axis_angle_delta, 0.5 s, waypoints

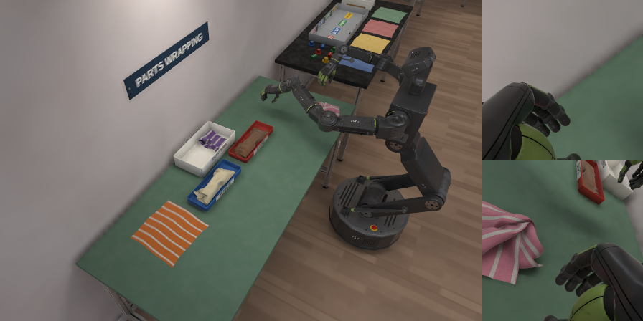R 533 -208 118, 0 0 -100, 31 95 0, 38, tips 15 20 124, 21 74 126, 4 73 125, -13 73 121, -28 75 109. L 744 186 163, 20 0 -98, -98 1 -20, 35, tips 15 -22 124, 21 -72 125, 4 -72 125, -12 -72 122, -28 -75 109. Base. Camera -4 1684 1407, 37 -58 -73, -85 -53 -1

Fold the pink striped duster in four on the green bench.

right position: -0.9 0.6 -0.1; rotation: 0.01 0.02 1.00 7.0; gripper: 3.1; thumb: 0.0 0.5 0.0; index: 0.0 -0.4 0.0; middle: 0.0 -0.2 0.0; ring: 0.0 -0.3 0.0; little: 0.0 -0.3 0.0
left position: -5.9 -2.1 -0.3; rotation: 0.09 0.25 -0.96 6.5; gripper: 3.0; thumb: 0.0 -0.3 0.0; index: 0.0 0.2 0.0; middle: 0.0 0.1 0.0; ring: 0.0 0.2 0.0; little: 0.0 0.2 0.0
base: 0.0 0.0 0.0
